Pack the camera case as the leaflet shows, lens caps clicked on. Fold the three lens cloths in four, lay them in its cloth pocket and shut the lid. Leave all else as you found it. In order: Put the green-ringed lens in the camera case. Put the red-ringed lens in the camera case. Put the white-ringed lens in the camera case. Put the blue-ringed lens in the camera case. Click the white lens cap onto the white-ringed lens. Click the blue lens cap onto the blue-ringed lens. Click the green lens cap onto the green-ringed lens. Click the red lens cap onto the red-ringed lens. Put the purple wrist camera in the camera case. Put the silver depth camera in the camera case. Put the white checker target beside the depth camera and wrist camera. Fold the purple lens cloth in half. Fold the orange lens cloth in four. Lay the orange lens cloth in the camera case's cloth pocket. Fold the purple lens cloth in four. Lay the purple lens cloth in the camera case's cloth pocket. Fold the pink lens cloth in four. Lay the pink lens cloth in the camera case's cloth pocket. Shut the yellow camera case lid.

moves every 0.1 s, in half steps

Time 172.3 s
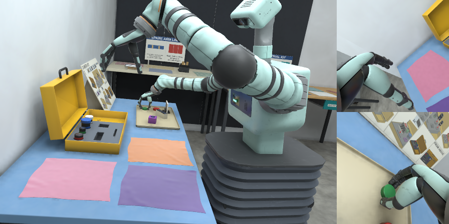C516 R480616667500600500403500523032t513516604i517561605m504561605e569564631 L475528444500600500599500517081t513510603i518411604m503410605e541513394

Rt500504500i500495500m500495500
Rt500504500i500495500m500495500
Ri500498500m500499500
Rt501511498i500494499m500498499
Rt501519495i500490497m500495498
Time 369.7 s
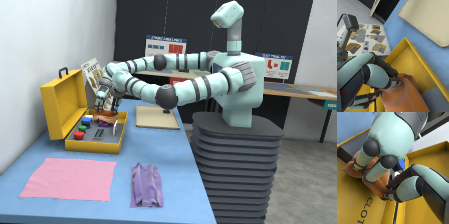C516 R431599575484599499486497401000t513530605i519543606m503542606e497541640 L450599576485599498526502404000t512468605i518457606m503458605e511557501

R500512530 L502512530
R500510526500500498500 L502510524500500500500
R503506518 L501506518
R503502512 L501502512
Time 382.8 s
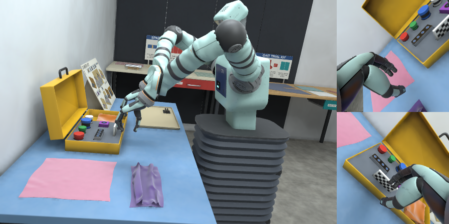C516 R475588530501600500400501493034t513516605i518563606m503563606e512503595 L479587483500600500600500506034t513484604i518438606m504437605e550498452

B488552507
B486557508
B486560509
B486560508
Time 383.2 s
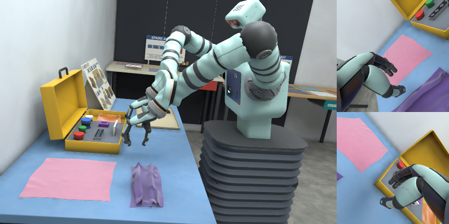C516 R485588501501600501400501491034t513516605i518563606m503563606e519503568 L489587454500600500600500509034t513484604i518438606m504437605e560498426

B486558508
B487553508
B489546506
B492536505
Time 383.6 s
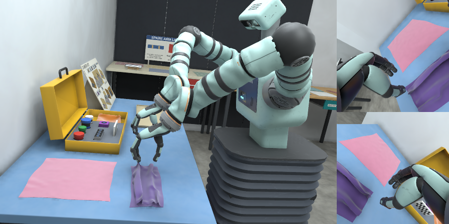C516 R493588478501600501401501489034t513516605i518563606m503563606e527502544 L498587431500600500599500511034t513484604i518438606m504437605e571498403

B494525504
R499498510498500500500 B497514502
hold
hold
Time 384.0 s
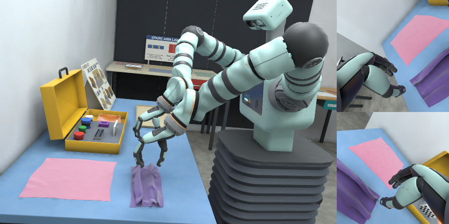C516 R495588471501600500401501488034t513516605i518563606m503563606e529502537 L501587424500600500599500511034t513484604i518438606m504437605e574497395

hold
hold
hold
hold
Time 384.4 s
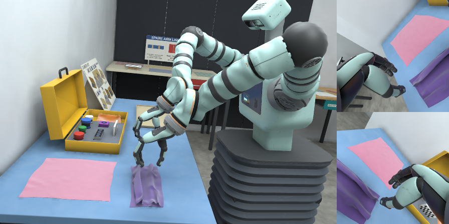C516 R495588471501600501401501488034t513516605i518563606m503563606e529503536 L501587424500600500599500511034t513484604i518438606m504437605e574498395

R502496502
hold
hold
hold
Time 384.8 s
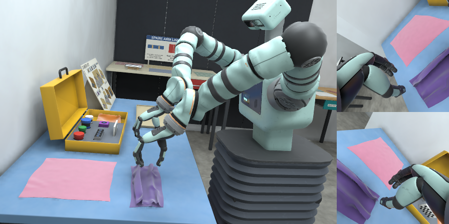C516 R495588471501600500401501488034t513516605i518563606m503563606e529502536 L501587424500600500599500511034t513484604i518438606m504437605e574498395

R500504502 L500504502
R497512504 L497514504e486518498
R495520505 L495522505e485528494
R493528507 L491528505e483532494
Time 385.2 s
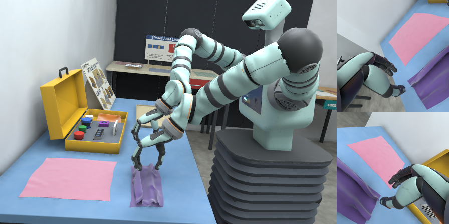C516 R494591472501600501401501488034t513516605i518563606m503563606e528505536 L500591425500600500599500511034t513484604i518438606m504437605e572501395

R491538507 L489536505e476538497
R489544509 L489544507e474544496
R489546509 L489548507e474550496
R491548507498500502500e486550502 L489548507
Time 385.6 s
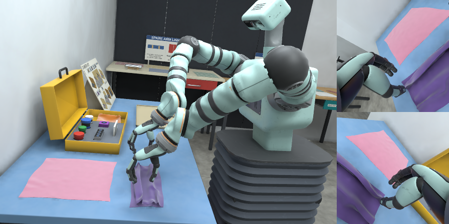C516 R491602473501600500401501488034t513516605i518563606m503563606e526512535 L497602426501600500599499512034t513484604i518438606m504437605e567510394

R493548507e483558506 L493548505
R497546508e490550503 L497546504
R499540504e497542495 L500540502
R502534500 L502534502
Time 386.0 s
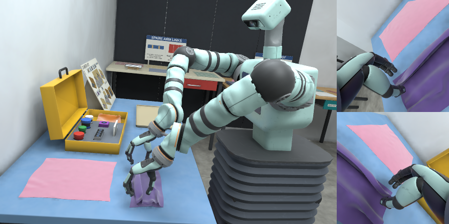C516 R490613474500600500401500488034t513516605i518563606m503563606e524522536 L496613426501600500599499511034t513484604i518438606m504437605e563518395

R502526502 L502524502
R504518503e495528503 L502516502
L502506502
hold
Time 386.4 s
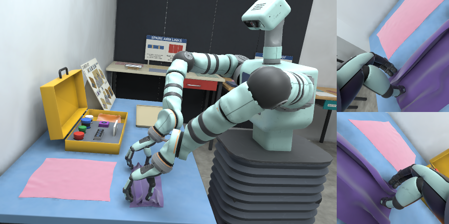C516 R490616474500600500401500488034t513516605i518563606m503563606e523527536 L495616426500600500599500511034t513484604i518438606m504437605e561521395

R502496502
hold
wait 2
Rt500507500i500494500m500494500 Lt500495500i500506500m500505500
hold
